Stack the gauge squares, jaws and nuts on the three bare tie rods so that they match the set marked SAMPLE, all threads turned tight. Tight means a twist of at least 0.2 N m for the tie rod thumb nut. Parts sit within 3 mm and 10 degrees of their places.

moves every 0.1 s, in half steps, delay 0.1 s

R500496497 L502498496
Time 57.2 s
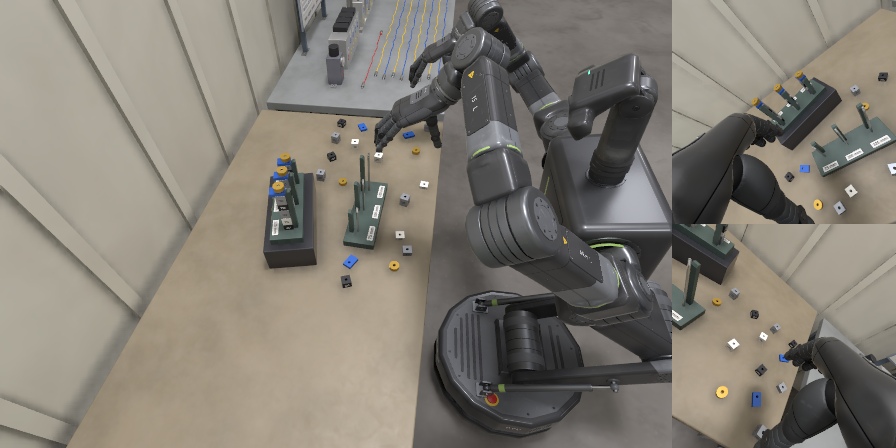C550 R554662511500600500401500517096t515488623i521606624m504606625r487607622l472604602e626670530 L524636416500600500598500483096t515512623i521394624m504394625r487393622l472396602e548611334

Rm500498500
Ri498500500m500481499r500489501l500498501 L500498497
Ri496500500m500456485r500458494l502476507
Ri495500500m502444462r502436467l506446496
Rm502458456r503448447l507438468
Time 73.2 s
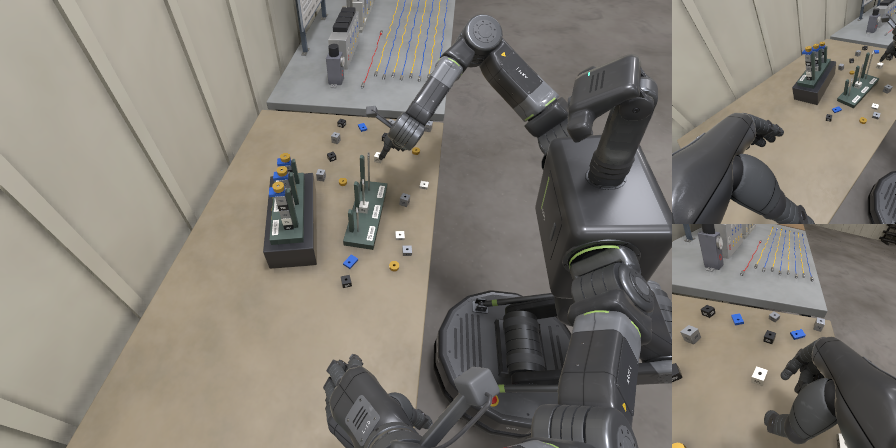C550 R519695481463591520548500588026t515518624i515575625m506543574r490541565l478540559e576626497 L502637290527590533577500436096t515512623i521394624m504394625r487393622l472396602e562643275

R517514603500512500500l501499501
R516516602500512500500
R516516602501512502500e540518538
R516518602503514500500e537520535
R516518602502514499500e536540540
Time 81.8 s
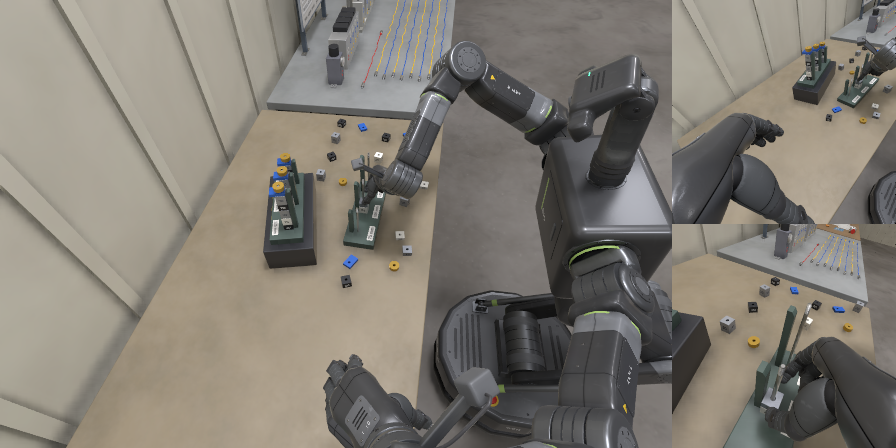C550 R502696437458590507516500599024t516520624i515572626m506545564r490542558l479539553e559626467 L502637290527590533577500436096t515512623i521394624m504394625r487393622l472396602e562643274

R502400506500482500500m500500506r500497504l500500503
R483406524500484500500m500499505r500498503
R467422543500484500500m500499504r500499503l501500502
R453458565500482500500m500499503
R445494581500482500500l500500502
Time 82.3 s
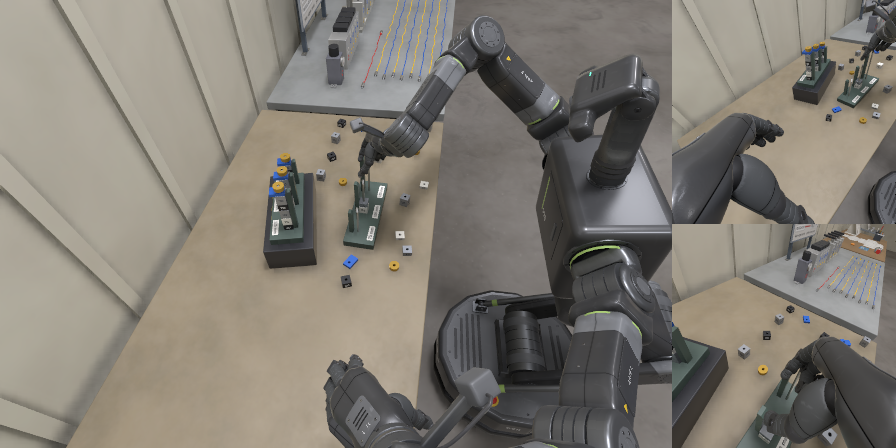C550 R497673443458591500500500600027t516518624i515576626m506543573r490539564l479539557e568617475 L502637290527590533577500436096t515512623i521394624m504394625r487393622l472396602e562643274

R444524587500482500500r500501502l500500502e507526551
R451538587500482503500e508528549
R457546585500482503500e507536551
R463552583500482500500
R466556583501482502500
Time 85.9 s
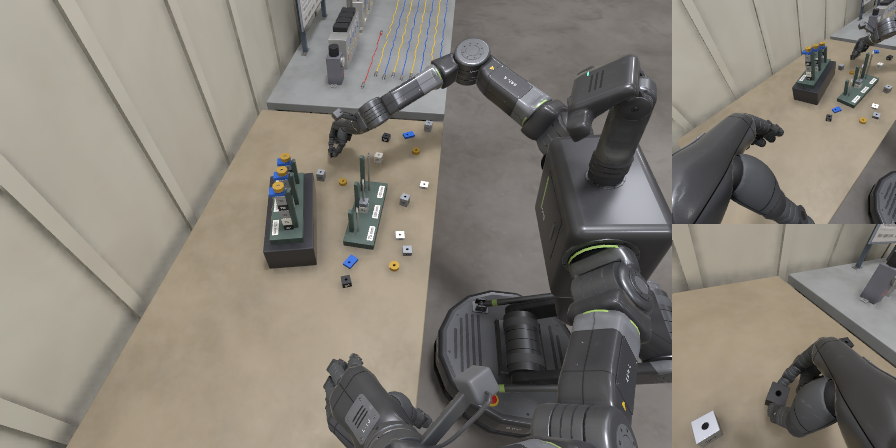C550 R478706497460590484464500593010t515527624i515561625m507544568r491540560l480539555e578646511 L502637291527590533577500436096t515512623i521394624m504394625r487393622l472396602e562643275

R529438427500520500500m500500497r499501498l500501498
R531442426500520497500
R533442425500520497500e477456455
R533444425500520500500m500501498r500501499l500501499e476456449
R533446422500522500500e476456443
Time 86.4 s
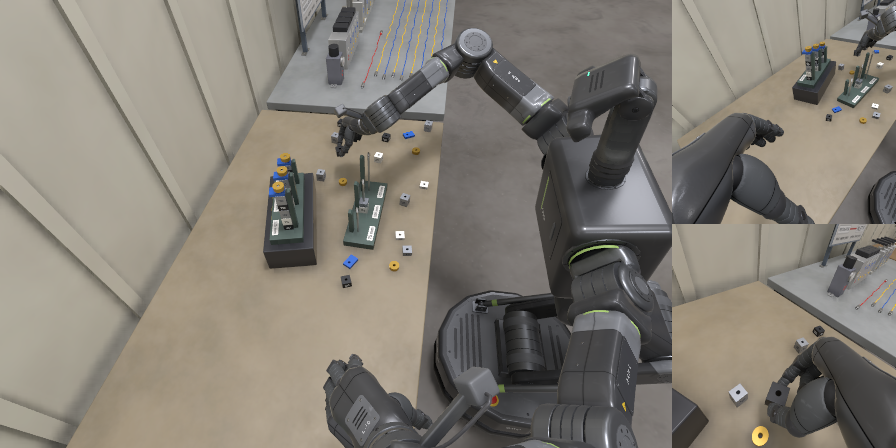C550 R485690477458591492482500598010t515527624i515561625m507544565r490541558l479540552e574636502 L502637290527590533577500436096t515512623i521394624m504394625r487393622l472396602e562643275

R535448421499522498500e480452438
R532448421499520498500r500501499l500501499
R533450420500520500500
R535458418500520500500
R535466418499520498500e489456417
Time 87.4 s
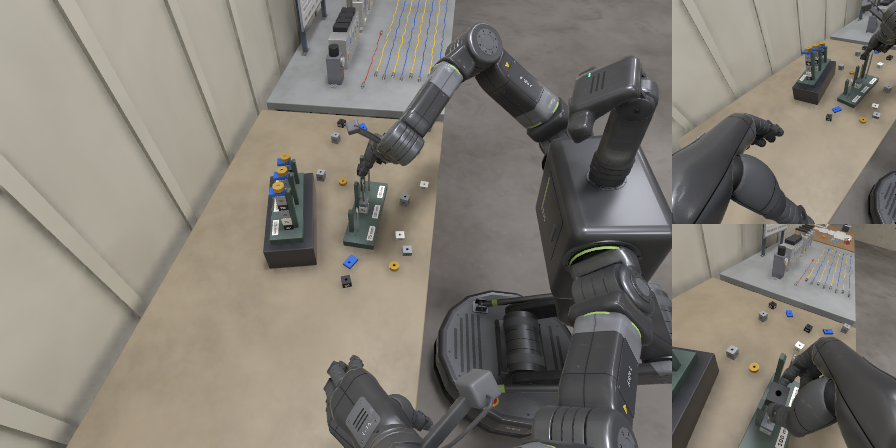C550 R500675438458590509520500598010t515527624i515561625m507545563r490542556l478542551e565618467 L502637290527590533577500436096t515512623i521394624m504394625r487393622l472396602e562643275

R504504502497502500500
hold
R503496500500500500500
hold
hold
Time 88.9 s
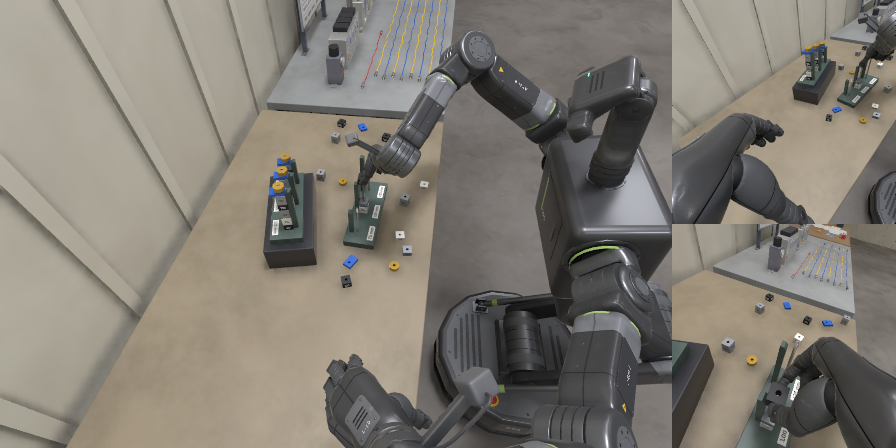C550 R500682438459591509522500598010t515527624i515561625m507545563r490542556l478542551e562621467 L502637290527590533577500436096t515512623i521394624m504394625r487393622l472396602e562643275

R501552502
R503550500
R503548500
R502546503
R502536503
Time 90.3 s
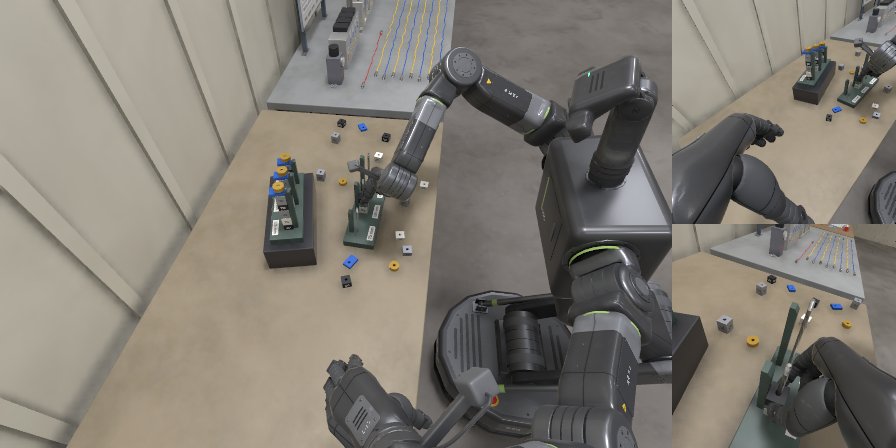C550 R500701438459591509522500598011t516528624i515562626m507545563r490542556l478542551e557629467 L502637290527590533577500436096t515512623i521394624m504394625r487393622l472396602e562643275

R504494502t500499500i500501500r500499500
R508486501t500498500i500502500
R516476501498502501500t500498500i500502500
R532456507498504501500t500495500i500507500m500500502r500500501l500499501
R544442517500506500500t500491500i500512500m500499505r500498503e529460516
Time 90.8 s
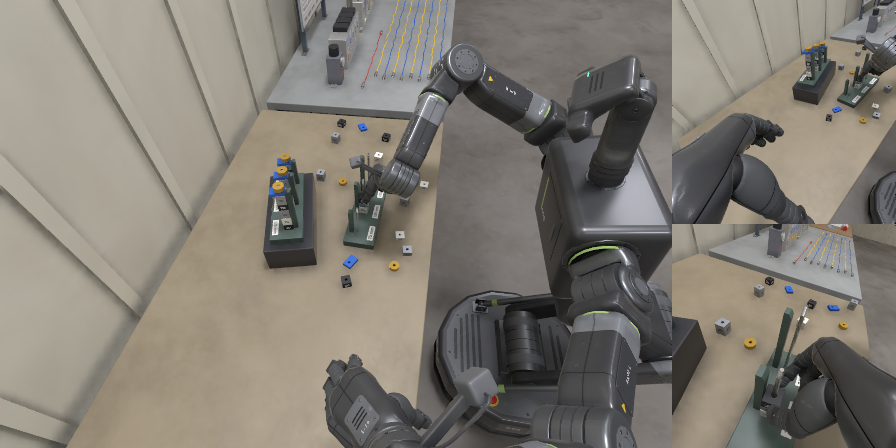C550 R503697438459591509523501597015t515525624i515565626m507545563r490542556l478542551e558628468 L502637290527590533577500436096t515512623i521394624m504394625r487393622l472396602e562643275

R547446542500506500500t500493500m500499504r500499506l500498505e537462535
R543458570500508500500t500496500m500500506r500499504l500499504e544472557
R529476592500508500500m499500506r500500503l501498504
R515490600500508500500m499500506r500500502l501498503
R504502603502508499500t500501500l501499503
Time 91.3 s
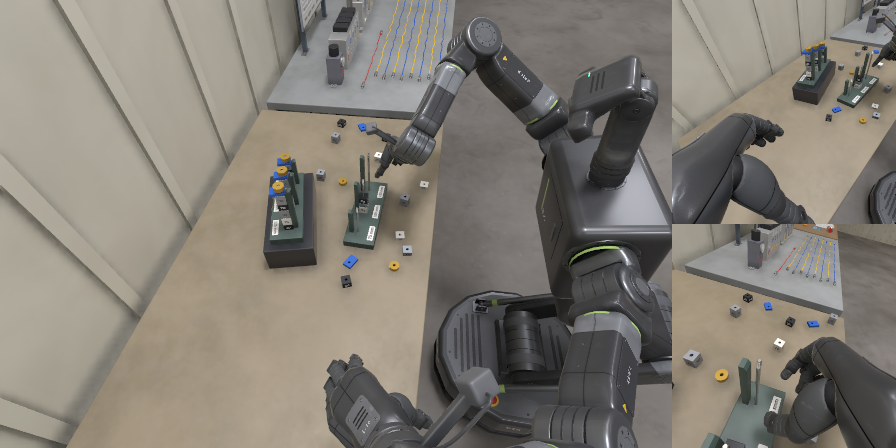C550 R513686455459590512529501596028t515517624i515576626m506544572r491540562l478539556e569620481 L502637290527590533577500436096t515512623i521394624m504394625r487393622l472396602e562643275

R499508602502508499500r500500502
R492512602500506500500r500500502
R486516601500506500500l500500501e527518547
R483518600500508500500r500500502e521520539
R482518599501508502500l500501501e517522534
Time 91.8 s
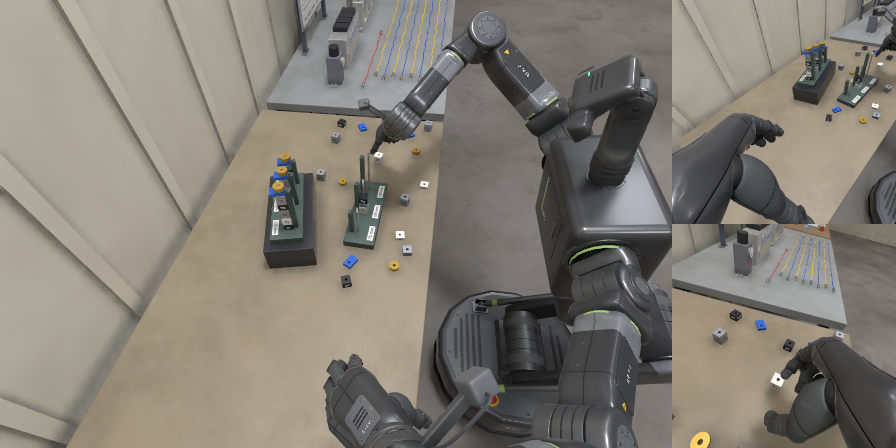C550 R510690482461591514535501594027t515518624i515576626m506544574r491540565l479538559e577624497 L502637290527590533577500436096t515512623i521394624m504394625r487393622l472396602e562643275

R478520597501508502500
R474520597501508502500e508536531
R471522597500506500500e502544530
R470524593500506500500e497550527
R468524592501508502500e492550520
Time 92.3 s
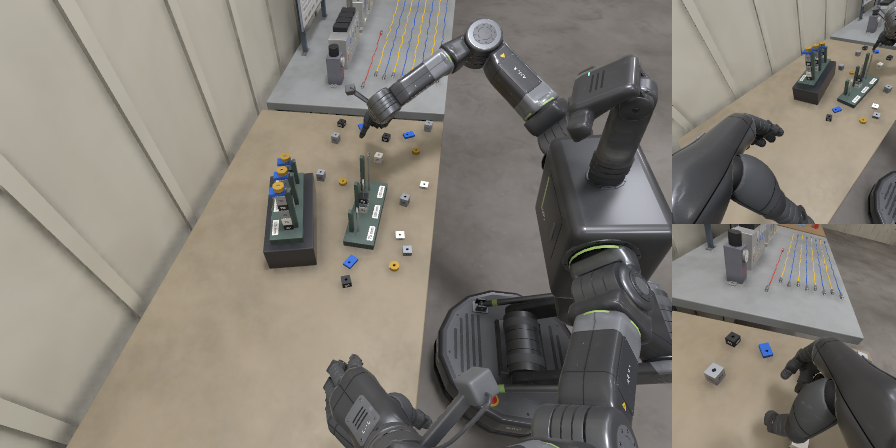C550 R503696509462591517541500591027t515518624i515576626m506544574r491540566l479539560e581633506 L502637290527590533577500436096t515512623i521394624m504394625r487393622l472396602e562643275

R465524592501508502500e487548512
R459524591501506502500e482548506
R457526587501506502500e471546494 Le498500501
R454524580501508502500
R451520569501506502500
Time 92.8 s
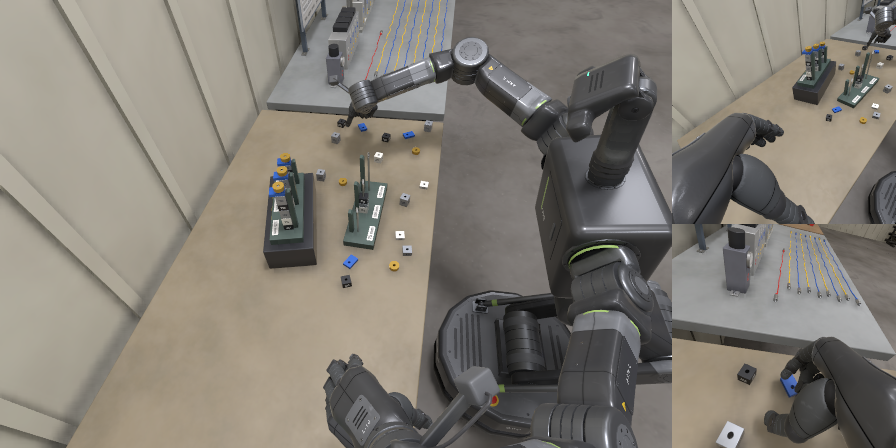C550 R493703534464591520548500588027t515518624i515576626m506544574r491540566l479539560e577646509 L502637290527590533577500436096t515512623i521394624m504394625r487393622l472396602e562643275

R454516550501506502500
R464508528
R479502512500502503500
hold
R502498499
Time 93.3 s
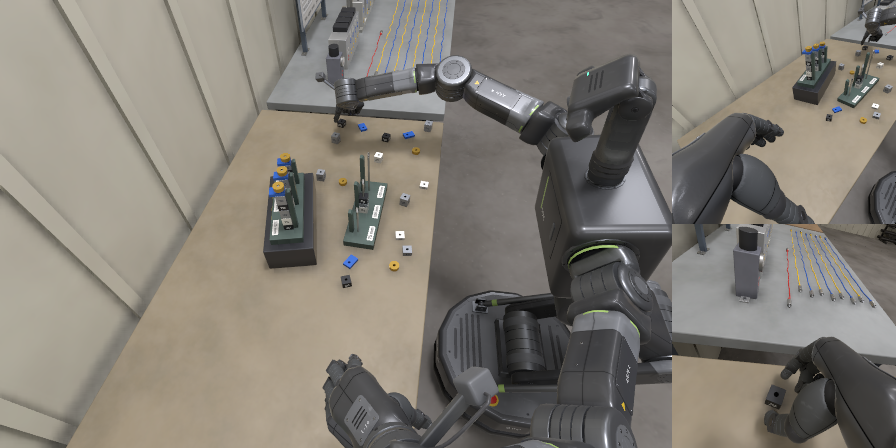C550 R483707544464591521551500586027t515518624i515576626m506544574r491540566l479539560e566654501 L502637290527590533577500436096t515512623i521394624m504394625r487393622l472396602e562643274

hold
hold
hold
R502500499
hold
hold
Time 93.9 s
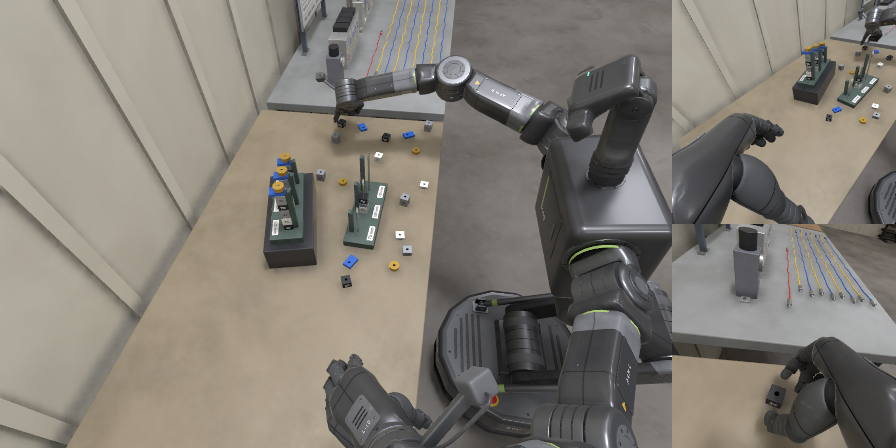C550 R483707543463591521551500586027t515518624i515576626m506544574r491540566l479539560e566654501 L502637290527590533577500436096t515512623i521394624m504394625r487393622l472396602e562643274

hold
R505516511t500505500i500494500
R510534520
R508542519t500505500i500494500
R504536509t500504500i500493500
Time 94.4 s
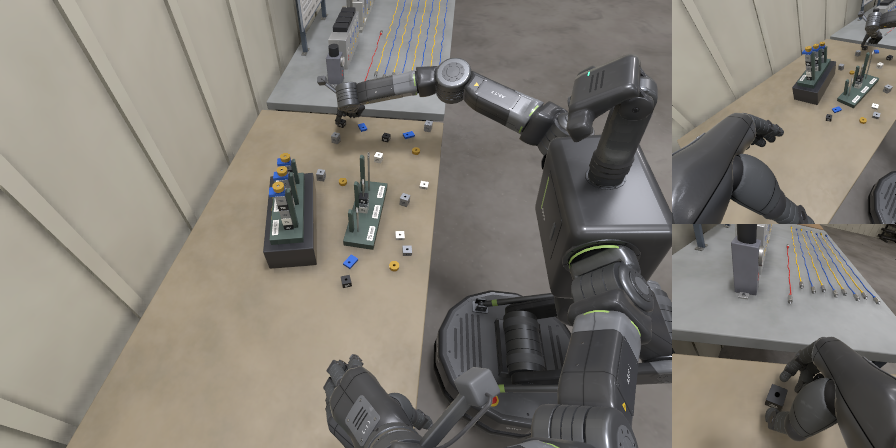C550 R484712546464591521551500586021t515522624i515572626m506544574r491540566l479539560e566656502 L502637290527590533577500436096t515512623i521394624m504394625r487393622l472396602e562643275

R504522502t500504500i500493500
Rt500504500i500493500
Rt500504500i500493500
R503498500t500505500i500493500
Rt500501500i500496499
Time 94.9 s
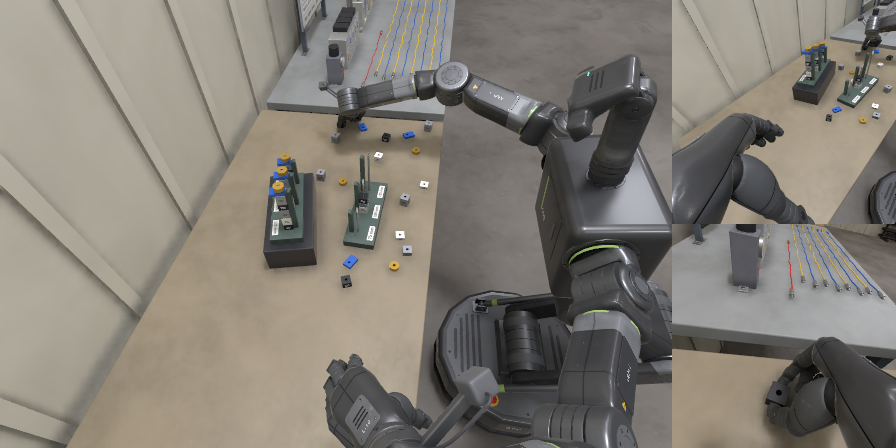C550 R484716546463591521551500586012t515527625i516563626m506544574r491540566l479539560e566658502 L502637290527590533577500436096t515512623i521394624m504394625r487393622l472396602e562643274

R501500502500498500500t500506498i501492497m500500499r499500499l500500499
Rt501512496i502487495m500500497r500500497l500500497
R503496500t501516496i502485495
R505482497t501516496m500500497r500500497l501500497
R505466489500498500500m500500497r500500497l501501498
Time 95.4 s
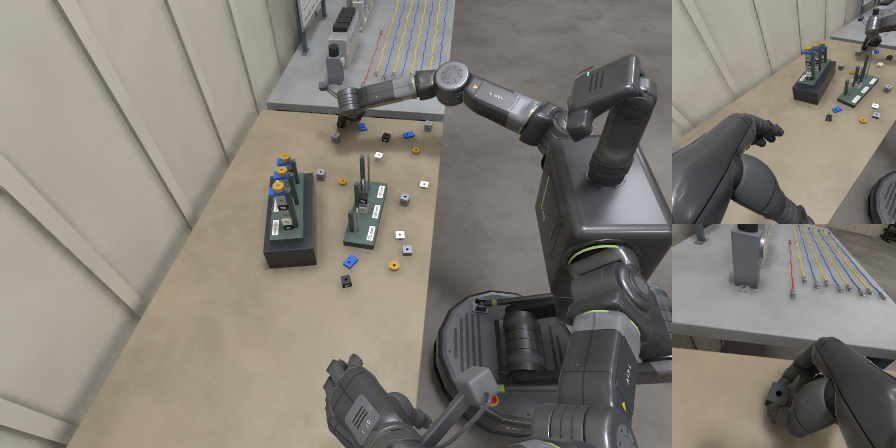C550 R484716546463591521550500587010t515527624i515561626m506544572r490540563l479539557e566658502 L502637290527590533577500436096t515512623i521394624m504394625r487393622l472396602e562643275

R511452467500496500500m500500497l501501498
R516444444500494500500m500500497r500500497l500500498
R521442426500492500500
R522446418500492500500m500500497r500500497l500500498
R523450412500492500500
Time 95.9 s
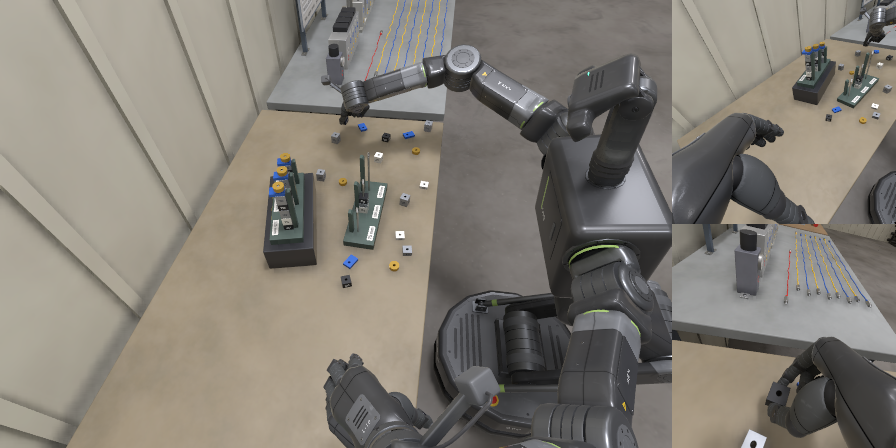C550 R488703532462591519546500589010t515528624i515561626m506544568r490540559l479540554e572649506 L502637290527590533577500436096t515512623i521394624m504394625r487393622l472396602e562643274

R524450409500492500500
R523452412499492498500m500500497r499501499l500501498
R523454412499492498500e501464484
R524456409500492500500e499464481
R524456407500492500500m500501498r500501499l500501499e496466478
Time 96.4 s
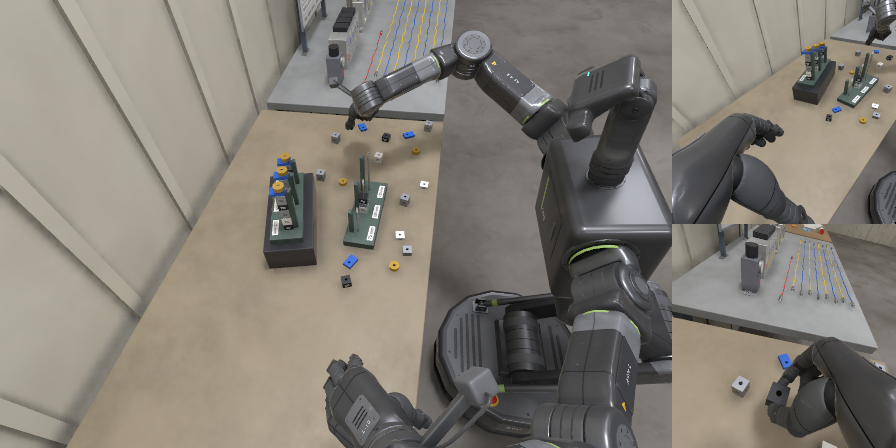C550 R493690508461590517539499592010t515528624i515561626m506544564r490541557l478541551e575639505 L502637290527590533577500436096t515512623i521394624m504394625r487393622l472396602e562643275

R524456407497492500500
R524460409497494500500
R524458409500494500500r500502499e490462463
R524460409499492498500e492452454
R525460408499492498500e496444446
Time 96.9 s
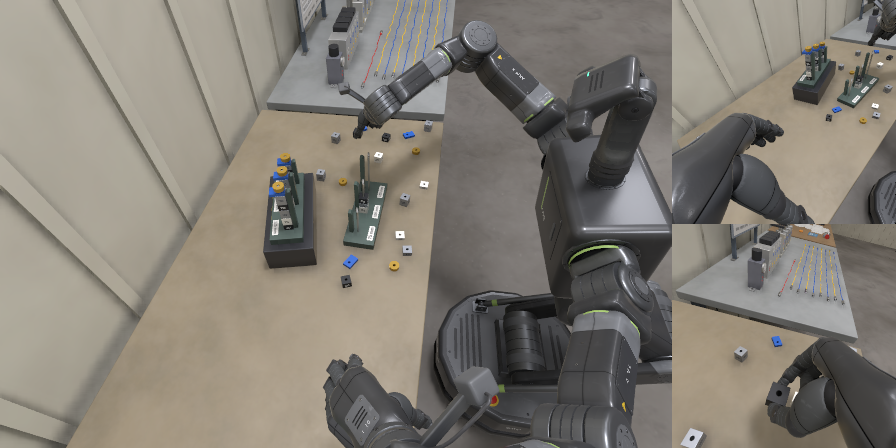C550 R499679482460590514532500595011t515528624i515561626m506545562r490542556l478542551e574630498 L502637290527590533577500436096t515512623i521394624m504394625r487393622l472396602e562643275

R525462408500492500500e496448444
R522466418500492500500e497458448
R519472430499492498500e503458449
R516486450497494500500e502470462
R511496470498494501500
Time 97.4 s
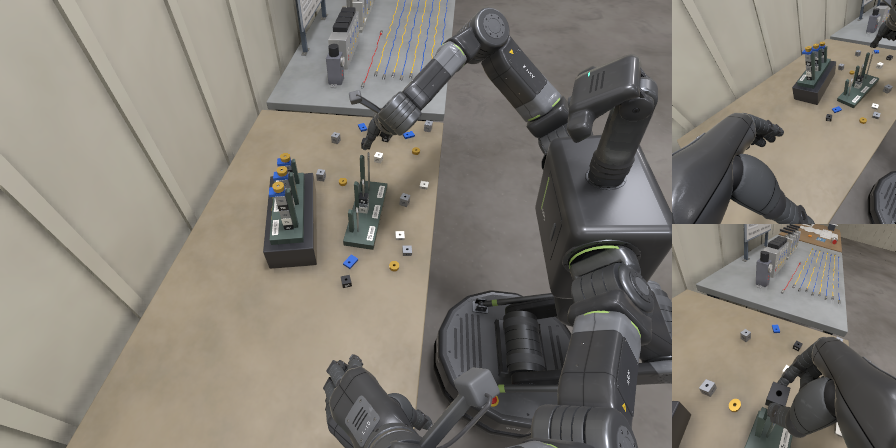C550 R504671460459591511525499597011t515528624i515561626m506545562r490543556l478542551e573617484 L502637290527590533577500436096t515512623i521394624m504394625r487393622l472396602e562643275

R505500487
hold
R503498500499500498500
hold
R504498502
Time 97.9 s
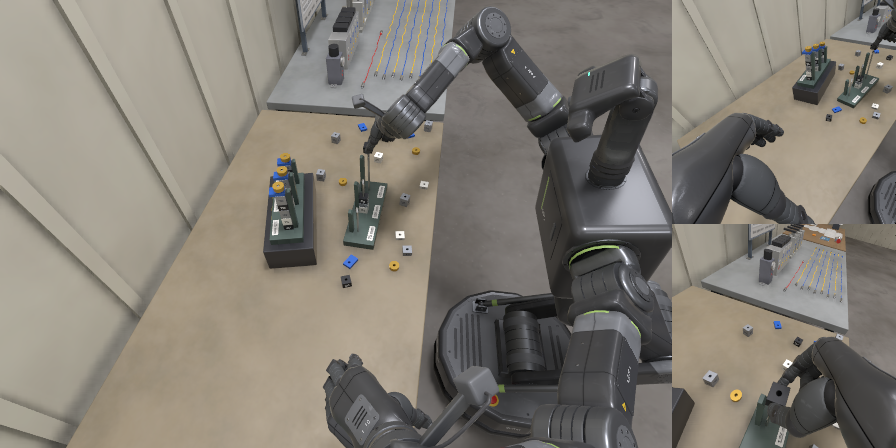C550 R505671457459591510523500597011t515528624i515561626m506545562r490543556l478542551e573615481 L502637290527590533577500436096t515512623i521394624m504394625r487393622l472396602e562643275

R503504505
R502510506500498500500
R502516506
R502518503
R504512502
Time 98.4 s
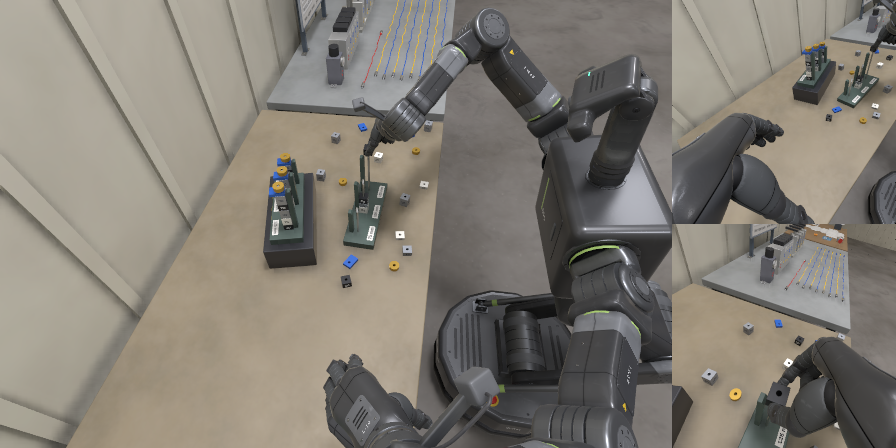C550 R505674458459591509522500597011t515528624i515561626m506545562r490543556l478542551e573616482 L502637290527590533577500436096t515512623i521394624m504394625r487393622l472396602e562643275

hold
hold
hold
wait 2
R502496503
hold
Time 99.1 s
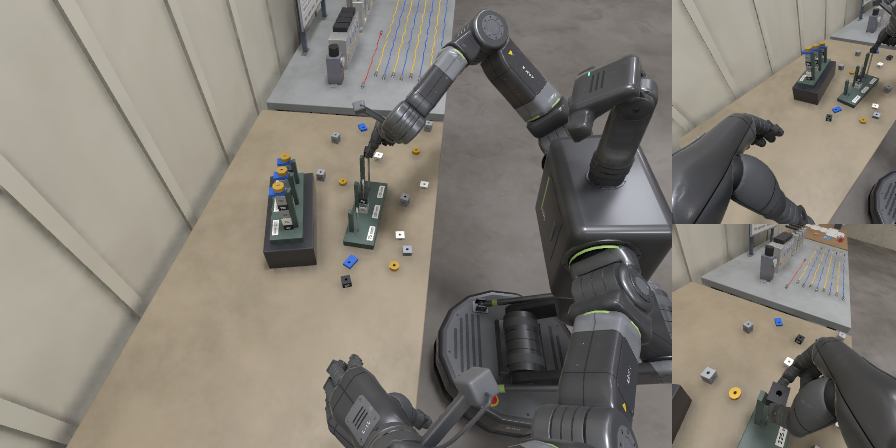C550 R505675458459591509523500597011t515528624i515561626m506545562r490543556l478542551e572617483 L502637290527590533577500436096t515512623i521394624m504394625r487393622l472396602e562643275

hold
hold
R504526502
R504556502
R501572502
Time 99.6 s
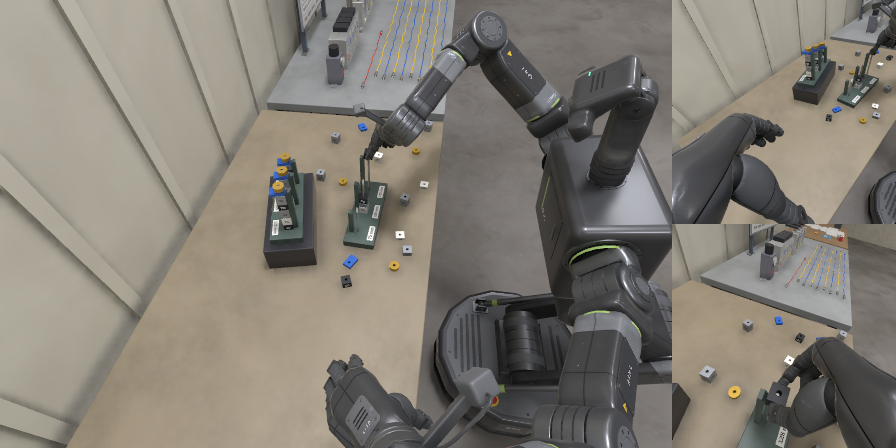C550 R505679458459591509523500597011t515528624i515561626m506545562r490543556l478542551e572617483 L502637290527590533577500436096t515512623i521394624m504394625r487393622l472396602e562643275

R503576500
R504576502
R504574502e477526492
R503574500e476528490
R503572500
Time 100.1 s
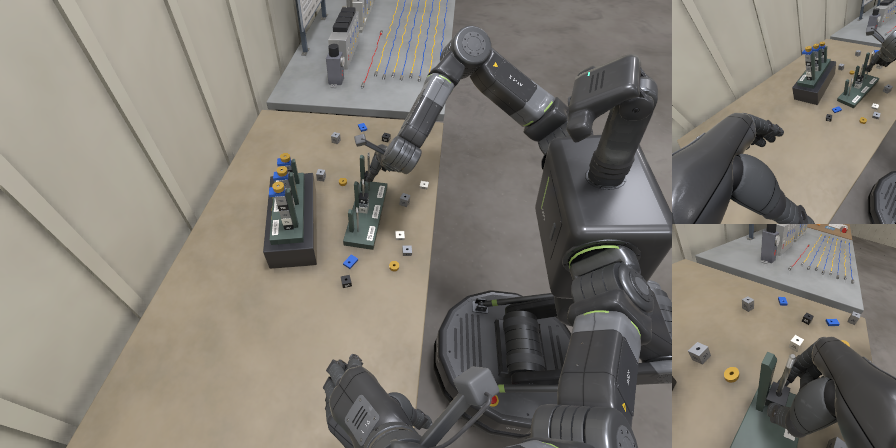C550 R505700458459591509523500597011t515528624i515561626m506545562r490543556l478542551e565626483 L502637290527590533577500436096t515512623i521394624m504394625r487393622l472396602e562643275

R504552502
R504528502
R504508502
hold
hold
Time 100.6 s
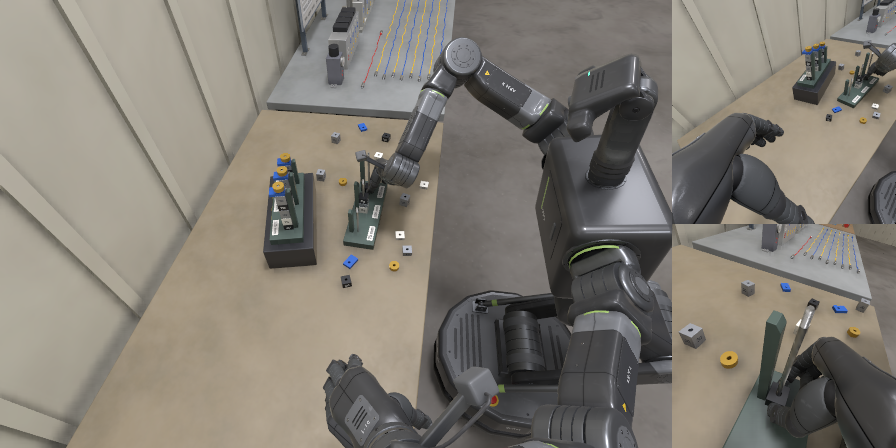C550 R505710458459591509523500597011t515527624i515561626m506545562r490543556l478542551e561632482 L502637290527590533577500436096t515512623i521394624m504394625r487393622l472396602e562643274

hold
Rt501512497i502489497
R501496502t500504499i500496499
R501494502t500499500i500501500
R506494501t500499500i500501500
R514492500501502502500t500498500i500502500
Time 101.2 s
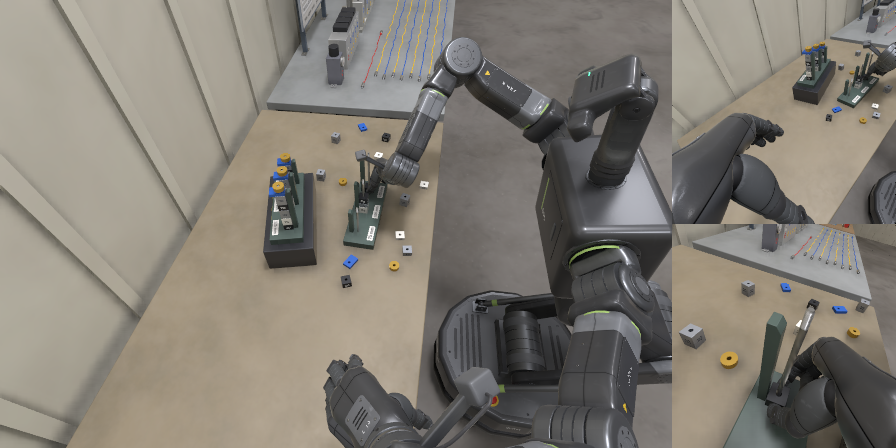C550 R505710458459591509523500597013t515526624i515563626m506545562r490543556l478542551e562632482 L502637290527590533577500436096t515512623i521394624m504394625r487393622l472396602e562643274

R527488500501504502500t500498500i499502500
R540480515500508500500t500495500i499507500m500500502r500499501l500499501
R548476537500510500500t500489500i500512500m500497504r500499502l501497503
R537482559500510500500m500499505r500498506l500499504
R522490575499512498500t500496500m500499508r500499504l501498504
